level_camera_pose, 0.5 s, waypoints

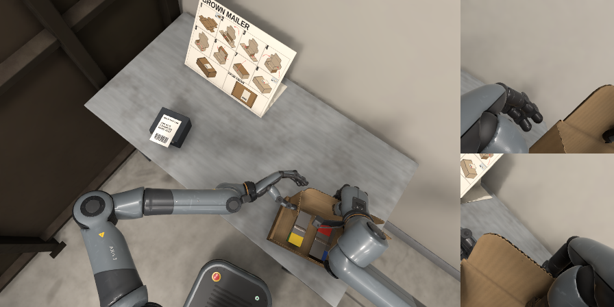R 310 771 106, 1 100 1, 43 -1 90, 0, tips 16 37 123, 24 50 124, 6 50 124, -13 50 121. L 218 834 144, 89 18 -43, -44 2 -90, 65, tips 17 -5 123, 27 -86 124, 6 -87 124, -16 -86 121. Base. Camera 1827, 1 95 31, 100 -1 0
R578693277501600501543499590000t500500500i500500500m500500500r500500500 L555708286589518457456502410065t500500500i500500500m500500500r500500500 B500500500

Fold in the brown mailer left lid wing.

R577691276501600501543499590000t500499500i500501500m500501500r500503500 L558708285589511457456502410050t500493500i499510500m500509500r500509500
